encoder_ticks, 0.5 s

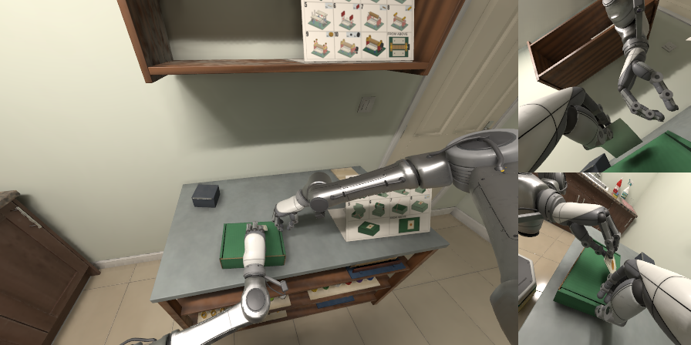R joints 85 56 -106 114 91 -24 -12, 569 -119 133, -2 -7 -100, 15 99 -7, 12, tips 16 36 134, 25 65 135, 7 64 136, -11 65 131. L joints 14 15 -65 100 -78 -70 91, 540 -8 159, 86 3 -50, -50 -1 -86, 0, tips 17 -44 134, 25 -56 135, 7 -57 135, -11 -54 130. Torso joints 801. Base. Camera 143 -3 716, 81 -2 -59, -3 -100 0
3014,2683,837,3341,3080,1770,1908,12,16,36,134,25,65,135,7,64,136,-11,65,131,2213,2223,1314,3181,1163,1247,3086,0,17,-44,134,25,-56,135,7,-57,135,-11,-54,130,801,0,0,2048

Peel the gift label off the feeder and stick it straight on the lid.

3014,2683,837,3341,3080,1770,1908,12,16,36,134,24,64,135,7,65,136,-11,65,131,2208,2206,1316,3158,1151,1228,3090,0,13,-52,131,24,-51,133,7,-53,134,-11,-54,130,801,0,0,2048
